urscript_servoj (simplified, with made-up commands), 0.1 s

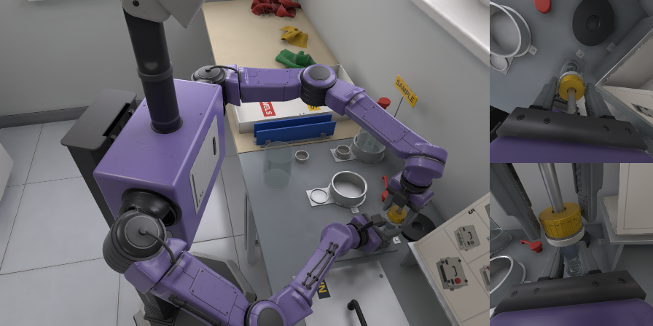R joints 60 16 89 80 -25 35 79, 629 105 85, 77 56 -29, 59 -81 0, 31. L joints 94 17 80 59 66 101 60, 625 103 156, 0 0 -100, 77 -64 0, 53. Torso joints 763. Base. Camera 346 -527 962, -15 66 -74, 97 23 0
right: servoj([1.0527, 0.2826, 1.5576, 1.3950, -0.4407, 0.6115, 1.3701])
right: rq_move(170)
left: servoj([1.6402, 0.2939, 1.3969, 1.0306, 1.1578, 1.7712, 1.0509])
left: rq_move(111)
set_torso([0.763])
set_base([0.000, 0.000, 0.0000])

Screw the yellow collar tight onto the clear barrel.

right: servoj([1.0539, 0.2826, 1.5565, 1.3953, -0.4387, 0.6123, 1.3686])
right: rq_move(184)
left: servoj([1.6336, 0.2931, 1.4083, 1.0279, 1.1437, 1.7788, 1.2319])
left: rq_move(119)
set_base([0.000, 0.000, -0.0005])
